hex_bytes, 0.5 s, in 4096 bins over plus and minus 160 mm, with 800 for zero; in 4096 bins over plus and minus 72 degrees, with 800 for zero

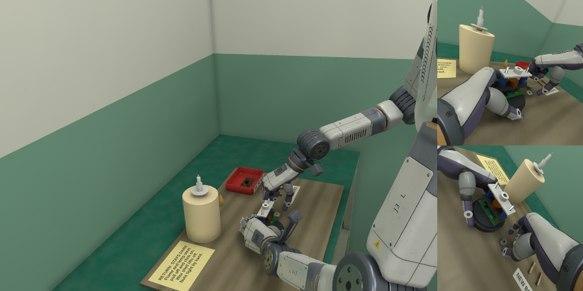R 131 654 925, -1 100 1, -100 -1 -6, 20, tips 15 23 124, 15 71 125, 7 44 74, -10 40 66, -22 39 60. L 99 661 849, 38 50 78, 82 20 -53, 81, tips 16 2 125, 20 -87 127, 4 -101 125, -13 -104 121, -27 -96 106. Base. Camera 696, -3 43 90, 100 6 0

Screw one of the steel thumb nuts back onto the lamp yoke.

7FB7FF8088027FC7EFCB78008008008008008008008008008008008008008008008008008008008008004C17EA8D98027FF79A8028037CE80A8037D97FA7FD80F806800800800
